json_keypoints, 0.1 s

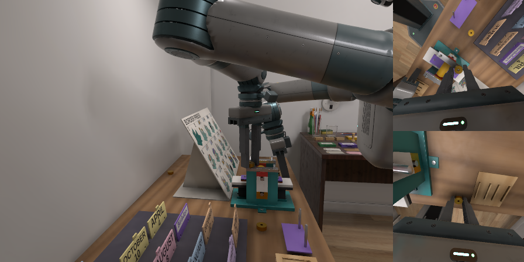R 328 -124 16, -25 -4 -97, 17 -99 0, 25. L 421 80 139, 0 0 -100, 55 84 0, 30. Camera 281 793 363, 39 -90 -17, -92 -39 -3
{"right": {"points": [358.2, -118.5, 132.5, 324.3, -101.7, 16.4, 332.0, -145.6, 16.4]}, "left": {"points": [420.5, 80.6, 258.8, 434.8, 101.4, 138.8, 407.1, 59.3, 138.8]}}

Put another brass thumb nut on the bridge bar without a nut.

{"right": {"points": [358.2, -118.3, 132.6, 326.4, -113.6, 16.5, 329.9, -133.3, 16.5]}, "left": {"points": [420.8, 81.3, 259.0, 419.8, 105.6, 138.8, 422.1, 55.3, 139.1]}}
